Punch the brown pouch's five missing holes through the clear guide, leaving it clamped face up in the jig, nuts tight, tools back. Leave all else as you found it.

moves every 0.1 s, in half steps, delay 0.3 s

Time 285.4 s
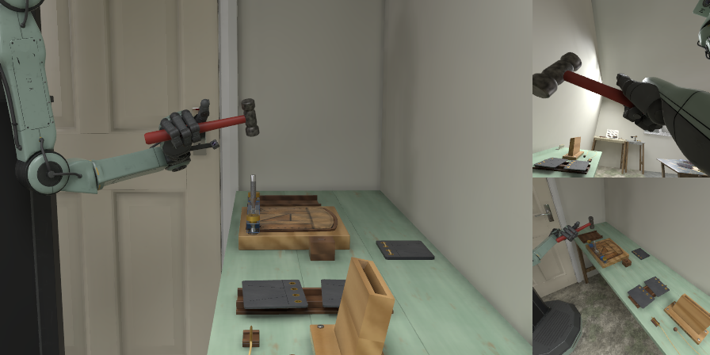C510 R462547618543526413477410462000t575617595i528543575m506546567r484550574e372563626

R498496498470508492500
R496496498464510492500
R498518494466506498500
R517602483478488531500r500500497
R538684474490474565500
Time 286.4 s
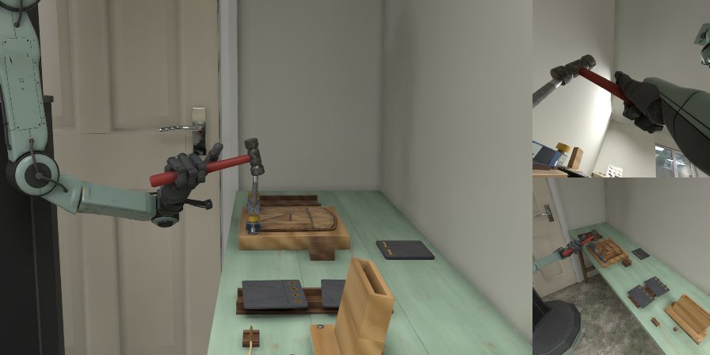C510 R464565614546505412492401490000t580615594i529545576m507543565r484548573e368564623

R511594485496488536500
R536686474496474566500
R519602487498486536500
R481422511506512472500
R472336522506526444500m498506501
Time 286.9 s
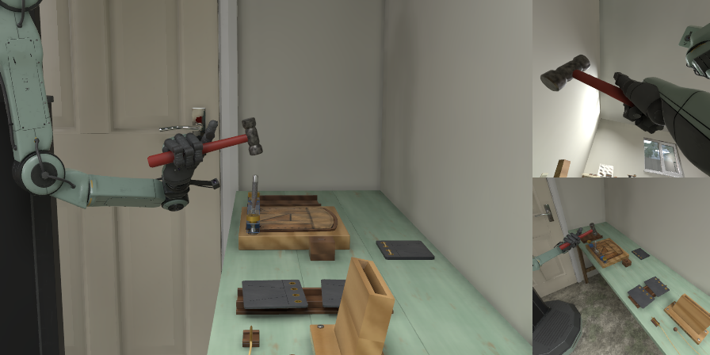C510 R464561615544503410490401492000t580615595i529544575m507543565r484548573e371564624

R481378517503518458500
R494480500501504492500i501502497
R513594485496488534500
R536684474494474566500
R519600487498486536500
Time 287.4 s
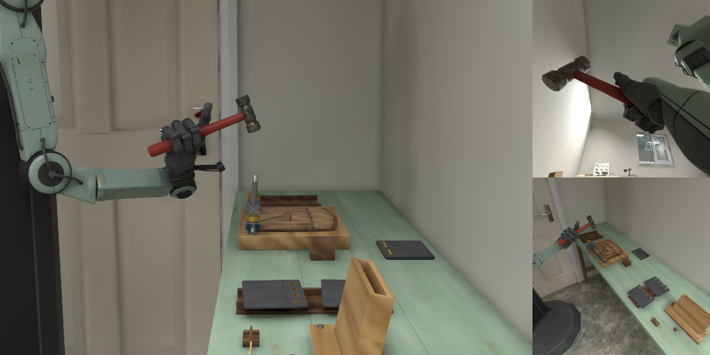C510 R462546617538498407471405490000t580615595i529544575m507543564r484548572e373563626

R483420511506510472500r500502496
R472334522506524444500
R481380517505518456500
R492478503501506492500
R513594487496488536500
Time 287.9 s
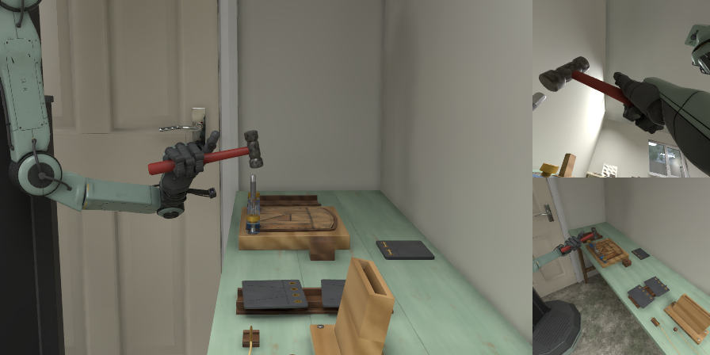C510 R463555615542501409482402490000t580615595i529544575m507542563r484548572e369564623

R538682474494474566500
R519602485498486534500
R481420509506510470500
R470334522506524444500
R479378519505518458500
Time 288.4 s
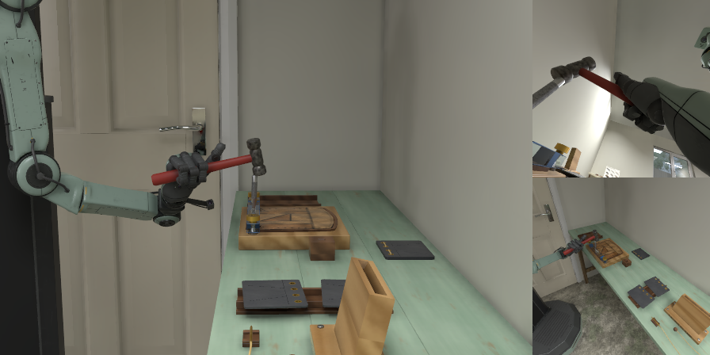C510 R466569614547506412498400492000t579616593i530546577m509541564r485546573e368564623

R490456505
R496492500498502494500
hold
hold
hold
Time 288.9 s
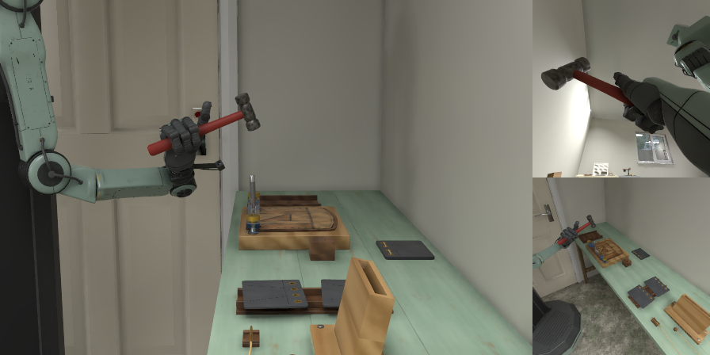C510 R461545617537498407471405490000t580615595i529544574m507542563r484548572e373563626

hold
R498496500
hold
R500496500
hold
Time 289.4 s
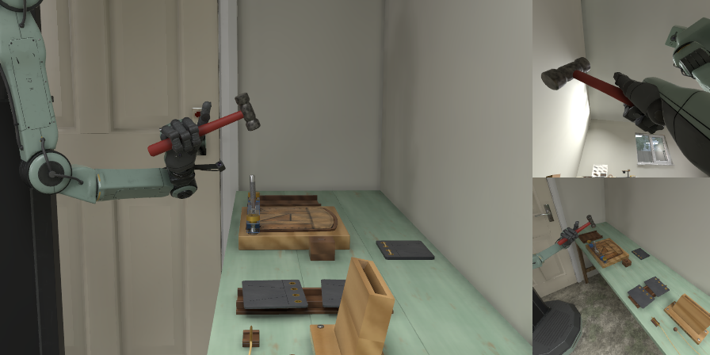C510 R461545617537497407470405491000t580615595i529544574m507542563r484548572e374563626

hold
R498496498500498498500
R498486496494494506500
R501478492487488513500
R501476490483486515500
R505494488483484521500
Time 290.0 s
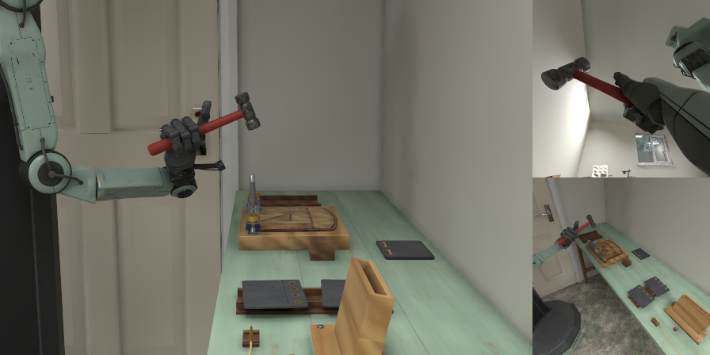C510 R461544617537496407470405492000t580615595i529544574m507542563r484548572e373563626

R521596483489480547500
R543700485493478574500
R518596493498490534500
R474394506504510462500
R467332510504516442500
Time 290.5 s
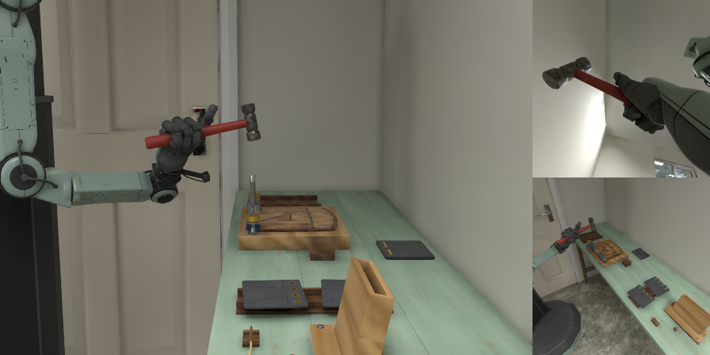C510 R464549614551496414497400503000t580615595i529544574m507542563r484548572e360564617

R480396507502510464500
R500520496500500506500
R527650490497488552500
R539684487496484564500
R502512498500498504500
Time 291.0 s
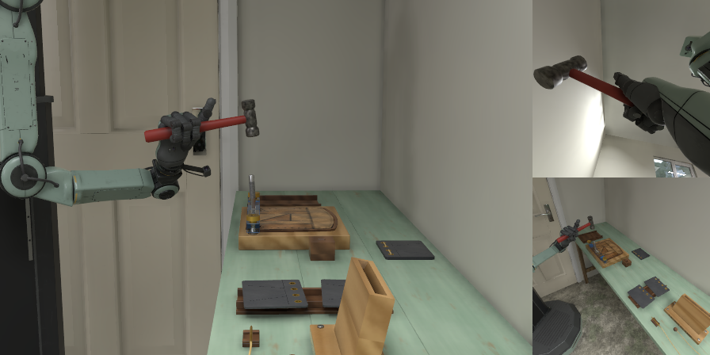C510 R462539615549491413485401502000t580615595i529544574m507544564r484548572e362564618

R467350508503516448500r499504495
R473348510501516448500
R486438503501508478500
R508570495496496526500
R539690487496484568500
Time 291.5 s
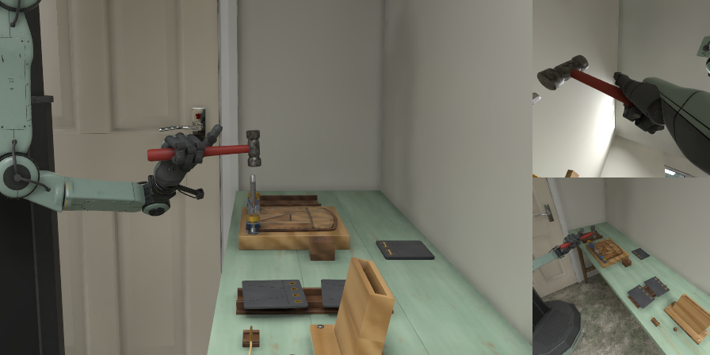C510 R464547614552494415493400503000t580615595i529543575m507542564r484547572e360564617

R527628490497488546500
R484428503504506474500
R467332510504518442500
R477376509503512456500
R494490500500502496500
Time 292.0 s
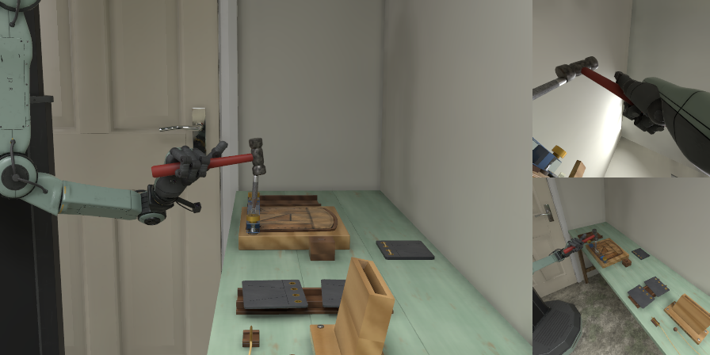C510 R467563613555502417511401505000t579616593i530546577m509541565r484546572e358564616

R521620491495490544500
R541694487493484570500
R510554495499496518500
R471364508505512452500
R469334512504516444500
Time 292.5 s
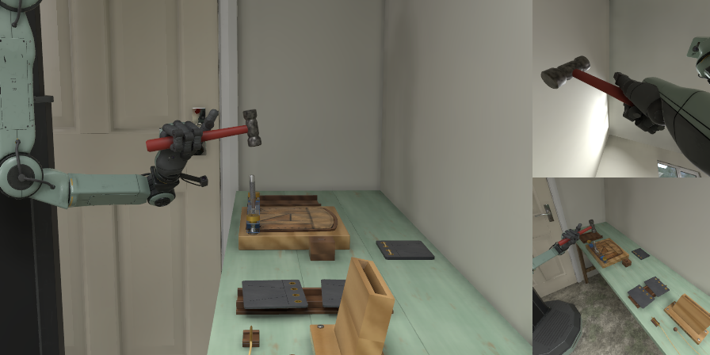C510 R465552614553497415500400504000t580615595i529544575m507542564r484548572e359564617

R484412505
R504542496497498516500
R533668486494486560500
R533658488496486556500
R492468501503502488500
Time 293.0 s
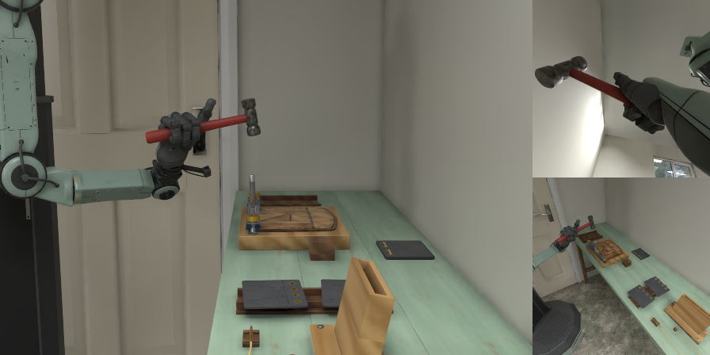C510 R463540615549491413486401502000t580615595i529544574m507543564r484548572e362564618

R467338508504516444500
R477358509501514452500
R490462501501506486500
R512596495496494534500
R541696489493484572500
